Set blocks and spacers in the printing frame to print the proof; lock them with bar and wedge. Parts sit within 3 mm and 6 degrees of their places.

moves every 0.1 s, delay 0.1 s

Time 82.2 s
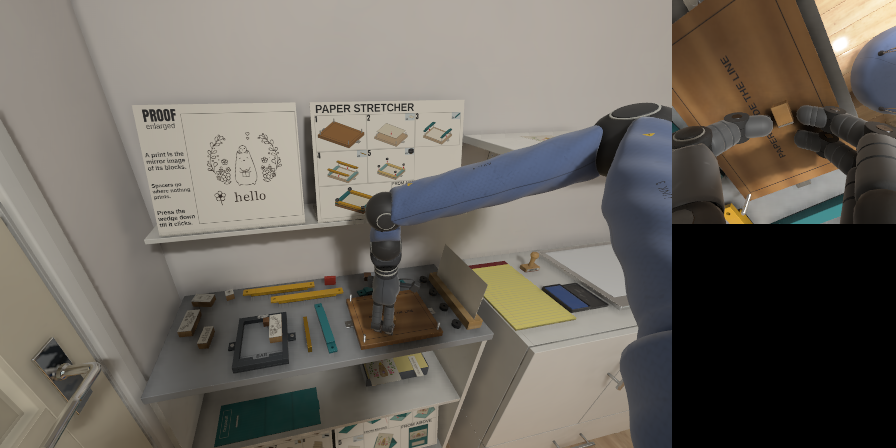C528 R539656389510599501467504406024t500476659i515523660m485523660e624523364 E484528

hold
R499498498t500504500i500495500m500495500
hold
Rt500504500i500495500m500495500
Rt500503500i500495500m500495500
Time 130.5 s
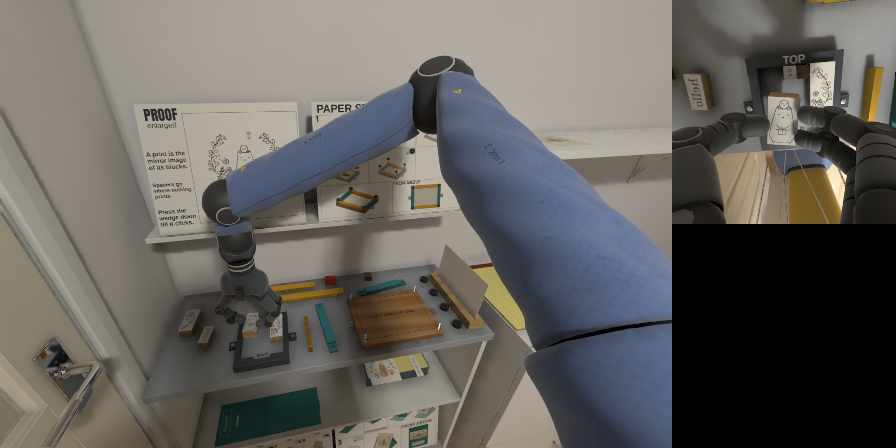C528 R449642376499600501600501509028t500473659i515523660m485523660e547506376 E484528

R504511503501495500500
R501507500
hold
R499498498500500500500
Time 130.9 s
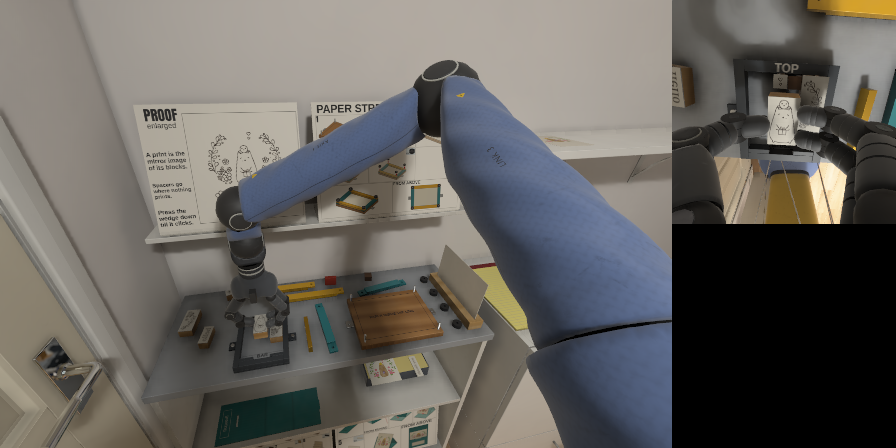C528 R452646378499600501598501520028t500473659i515523660m485523660e549508377 E484528

hold
R499499499
R499500500
R499502500
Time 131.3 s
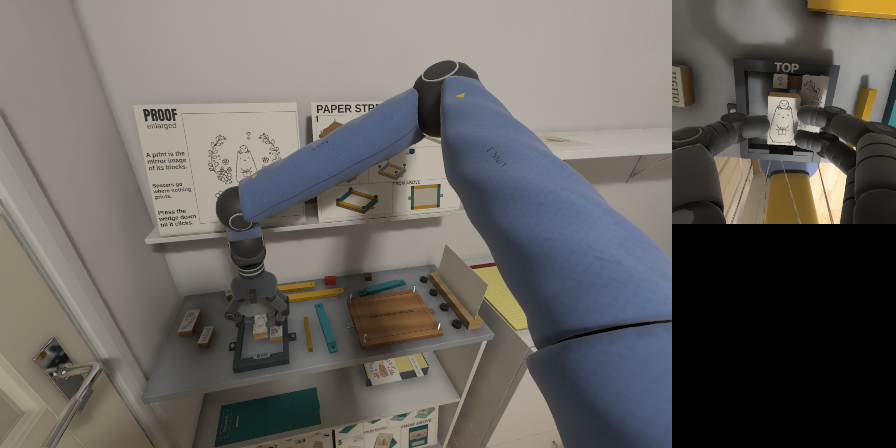C528 R452646378499600501598501520028t500473659i515523660m485523660e549508377 E484528

R500503500
R500504499
R500504499
R499505499
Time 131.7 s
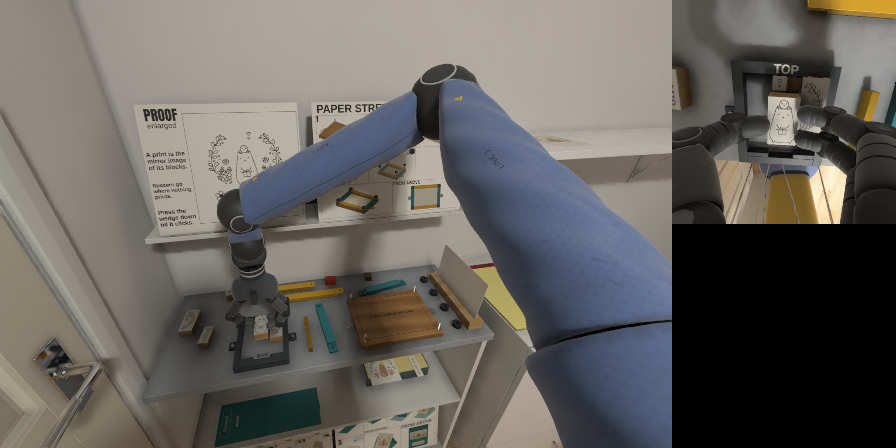C528 R452648378499600501598501520028t500473659i515523660m485523660e548509377 E484528

R499505499
R499504498
R500503499t500505498i500495497m500496499
R501502500
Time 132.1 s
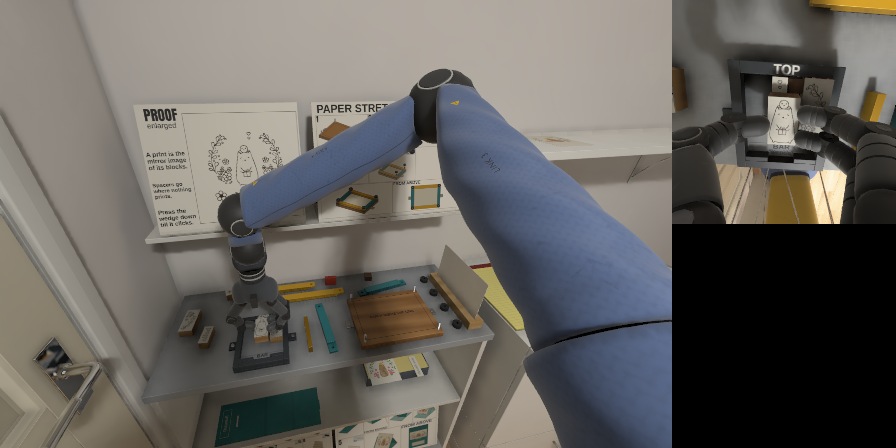C528 R452651378499600501598501520028t500473659i515523660m485523660e548510378 E484528

R501501501
R500501501
R500502501
R500503500
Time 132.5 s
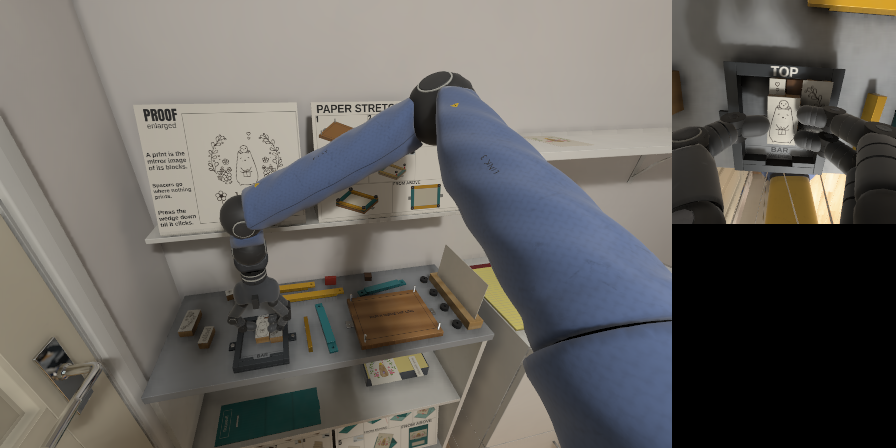C528 R453652379499600501598501520028t500473659i515523660m485523660e548511378 E484528

hold
hold
hold
R499498499t500503499i500497499m500498500
Rt500500499i500499500m500499500
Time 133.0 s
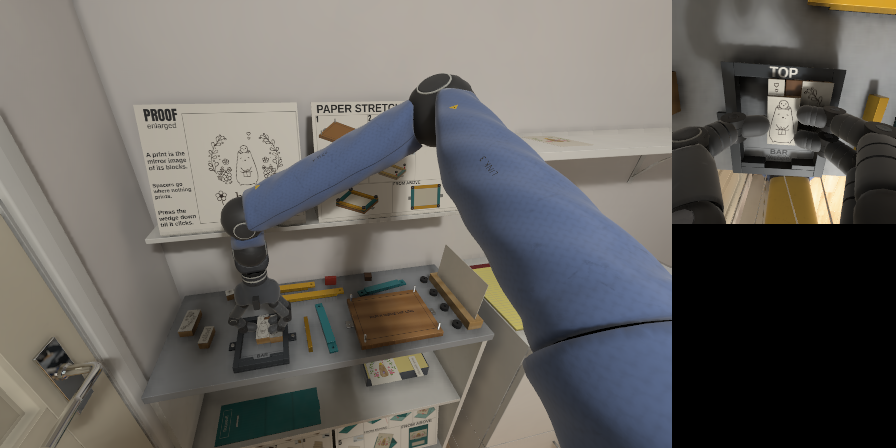C528 R453653379499600501598501520028t500473659i515523660m485523660e548512378 E484528

R499498499t500498500i500502500m500502500
Rt500497500i500503500m500503500
Rt500496500i500506500m500506500
Rt500498500
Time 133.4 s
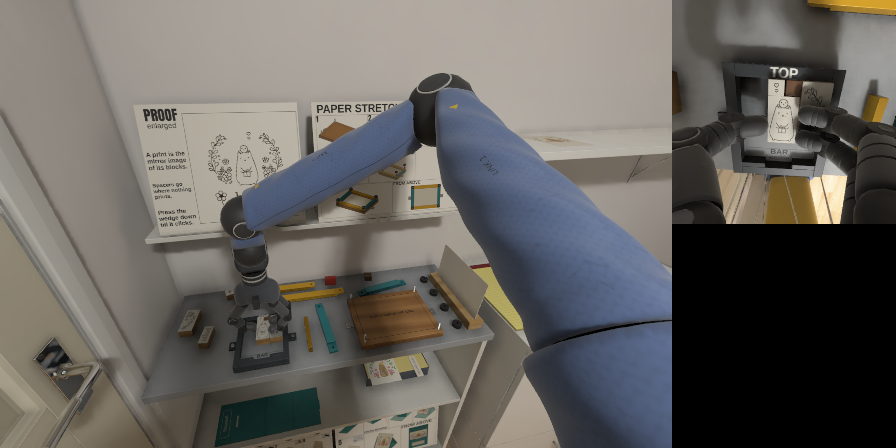C528 R453653379499600501598501520032t500471659i515525660m485525660e548512378 E484528

hold
hold
R500491498t500498500i500503500m500503500
R501482497t500493503i500511507m500511507
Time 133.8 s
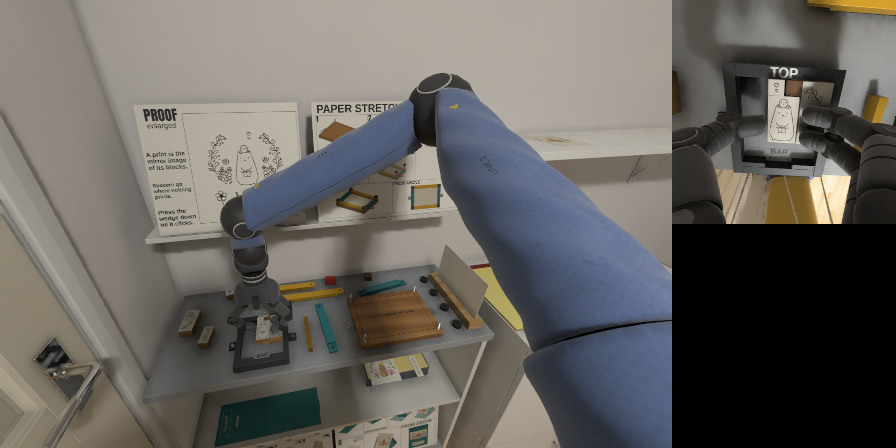C528 R453652379499600501598501520037t500469659i515529660m485529660e548512378 E484528

R503471493500501500500t500488512i500518517m500518517
R503465490500503501500t500477517i500519514m500519514e512480492
R495468493500513506500t500481513i500512508
R485476496500523510500i500509503m500509503
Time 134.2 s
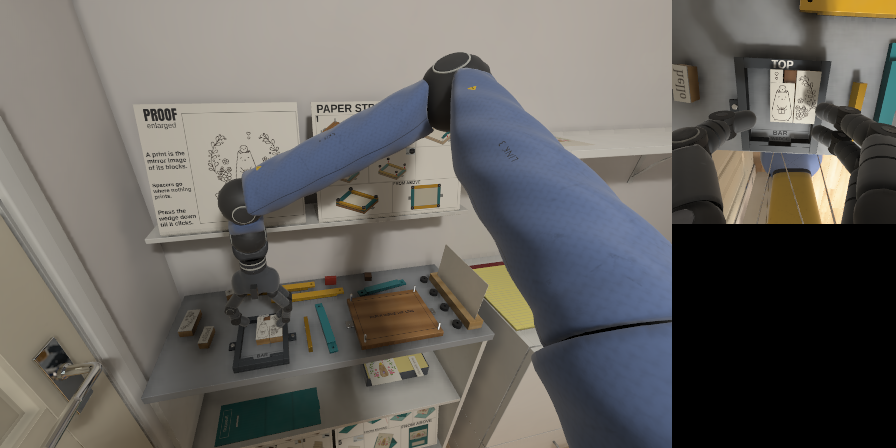C528 R453640377497600502599503516075t500451673i515548675m485548676e552505376 E484528

R480486501499528513500t500495501i500506502
R477492504497528514500t500499500
R477497504496528514500e522525509
R476498504495528515500e520525508
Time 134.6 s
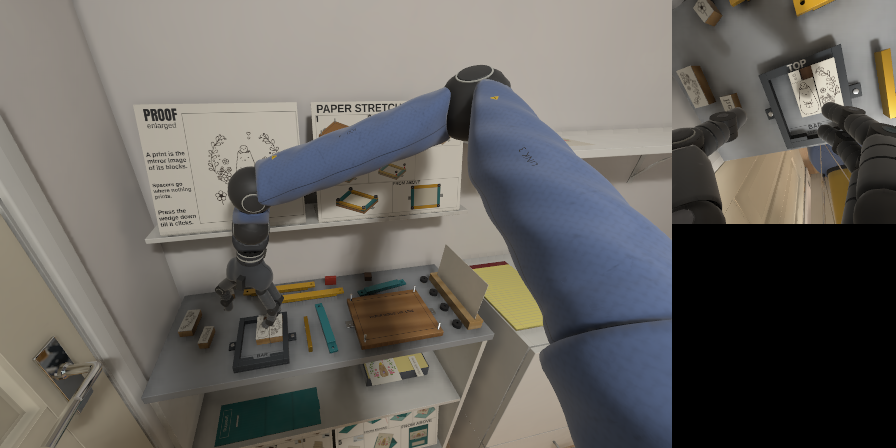C528 R444634378480598504595521475090t500443677i515555678m485555678e562509378 E484528

R476498504494528515500
R476499505493527515500
R477500505491526516500
R477501505490526516500
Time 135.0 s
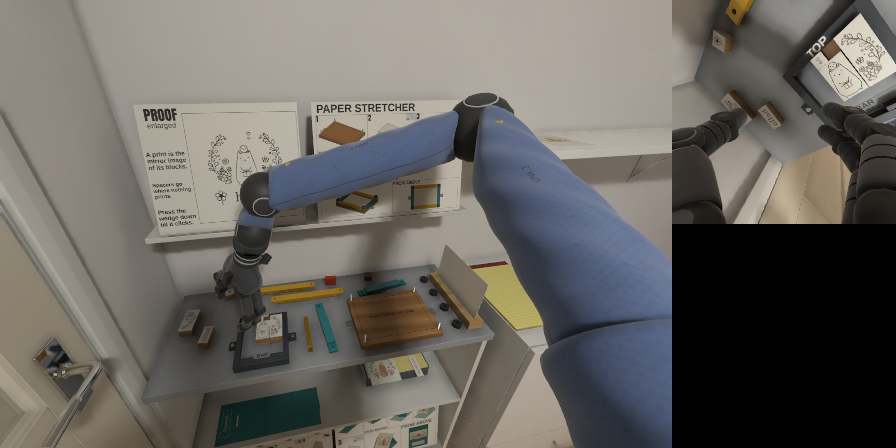C528 R434634380462592507570533437089t500443677i515555678m485555678e568520381 E484528

R476500505489525516500
R475500505488525517500e517538506
R476501505487524517500e516539505
R476501505486523517500e515540504
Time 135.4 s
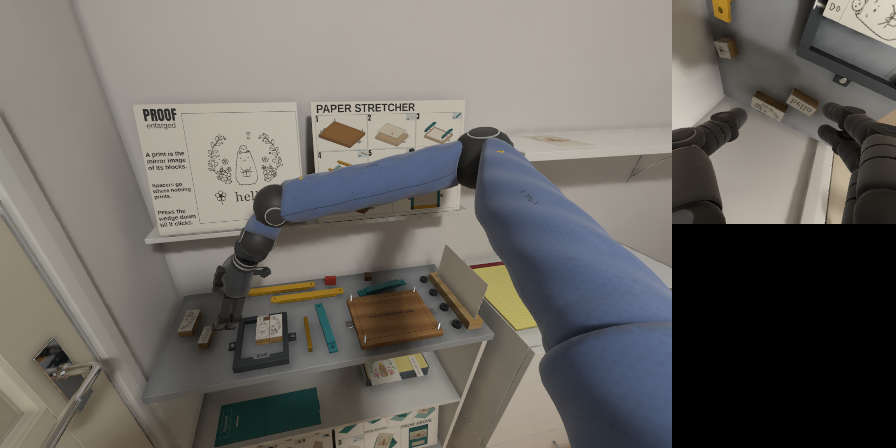C528 R423634383445583509533532411089t500443677i515555678m485555678e574535384 E484528

R476503505484522517500
R475504505483521517500
R474508506482520517500
R473513505483518517500
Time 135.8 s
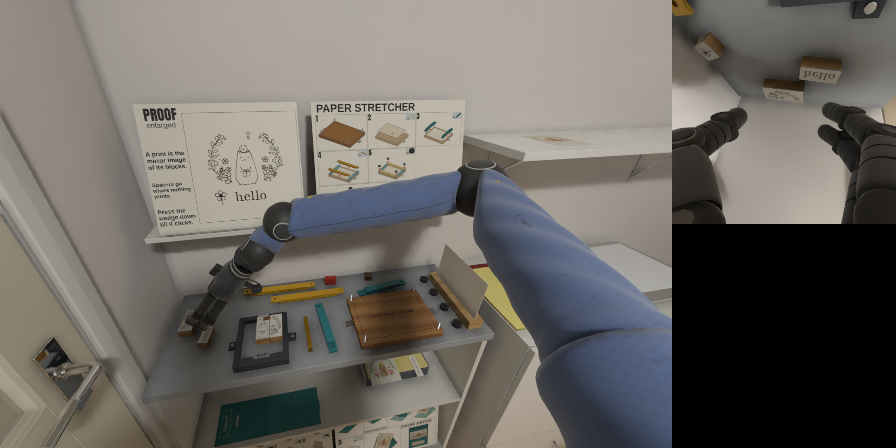C528 R412635386430571511496511401089t500443677i515555678m485555678e578551385 E484528

R476518504487514513500
R480521503491509509500
R486519501495505506500e497526499
R492515500e497515499
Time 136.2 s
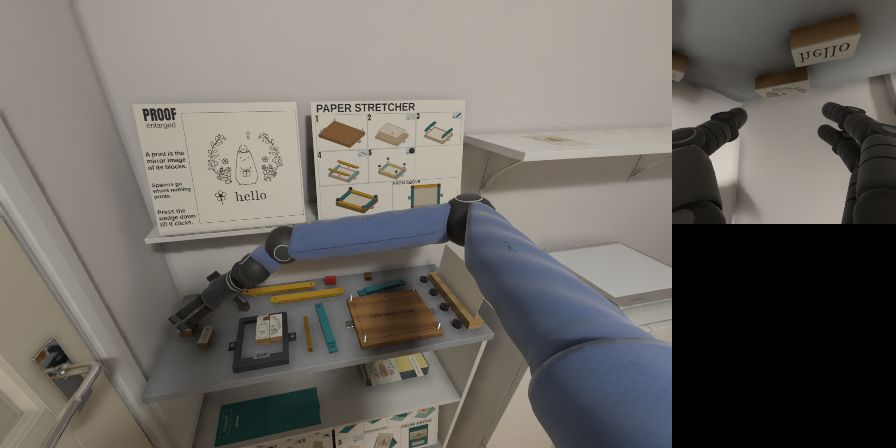C528 R402643388422561512478490403089t500443677i515555678m485555678e577570386 E484528

R497507499e499509499
R499502498
hold
R499499499
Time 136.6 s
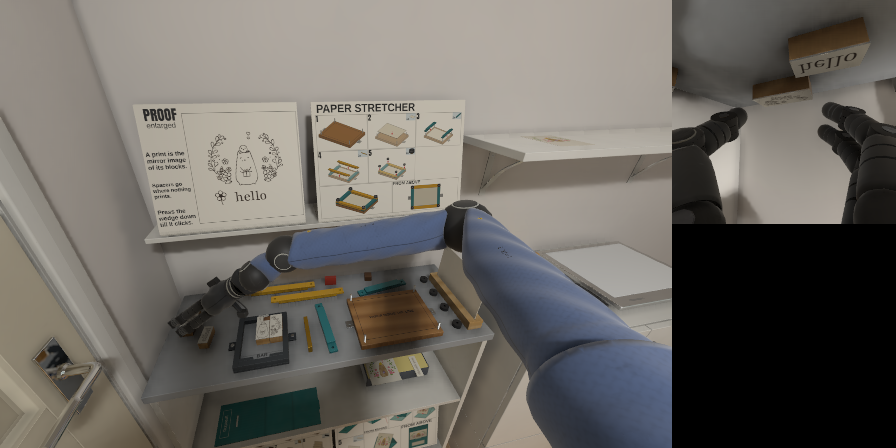C528 R401646388421560512477489403089t500443677i515555678m485555678e576574385 E484528

R498500499
R495502500
R491504500
R488507501
R488510501501499500500
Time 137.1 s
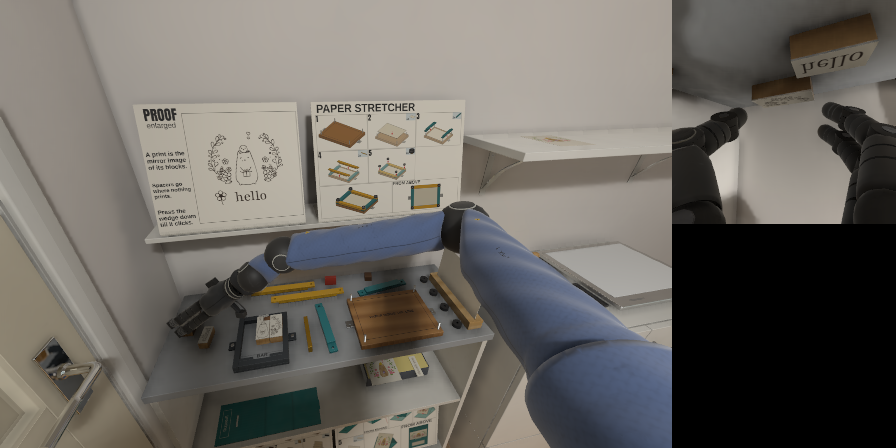C528 R399648388421560512477489403089t500443677i515555678m485555678e574575386 E484528

R492510501
R496509499
R499507499
R500505499
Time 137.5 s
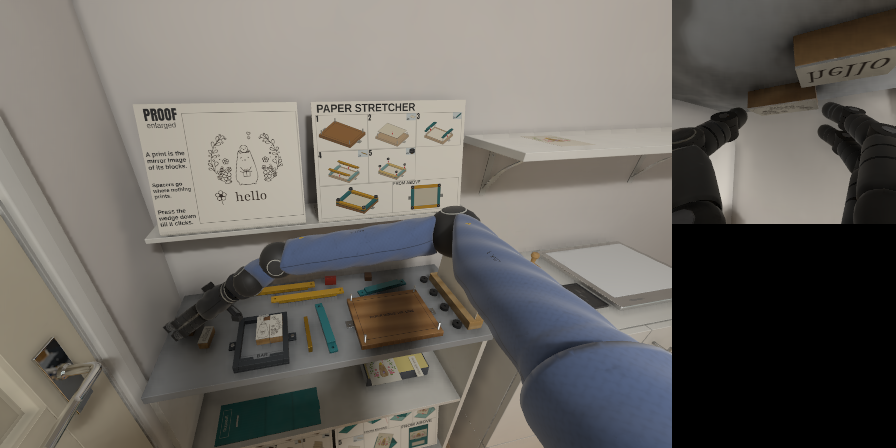C528 R396652389421560512478490403089t500443677i515555678m485555678e571578385 E484528

hold
hold
R499499499
hold
Rt500510500i500493500
